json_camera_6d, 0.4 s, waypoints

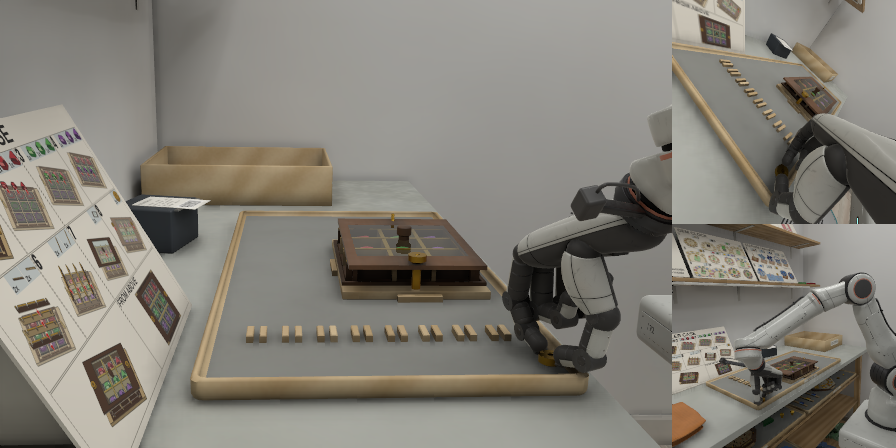R 230 145 757, -3 97 24, -41 -23 88, 7, tips 24 45 154, 26 84 156, 9 62 100, -14 57 89, -30 56 81. Base. Camera 332, 2 -97 -23
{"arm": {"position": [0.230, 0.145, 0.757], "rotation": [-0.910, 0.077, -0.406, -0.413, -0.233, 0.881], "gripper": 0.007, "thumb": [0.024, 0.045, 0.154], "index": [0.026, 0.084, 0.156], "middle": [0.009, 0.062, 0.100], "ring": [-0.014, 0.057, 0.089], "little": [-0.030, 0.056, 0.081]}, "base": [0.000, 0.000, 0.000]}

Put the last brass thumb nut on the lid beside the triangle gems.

{"arm": {"position": [0.229, 0.117, 0.754], "rotation": [-0.905, 0.080, -0.418, -0.425, -0.232, 0.875], "gripper": 0.000, "thumb": [0.025, 0.050, 0.153], "index": [0.026, 0.080, 0.155], "middle": [0.009, 0.062, 0.093], "ring": [-0.014, 0.058, 0.083], "little": [-0.030, 0.058, 0.075]}, "base": [0.000, 0.000, 0.000]}
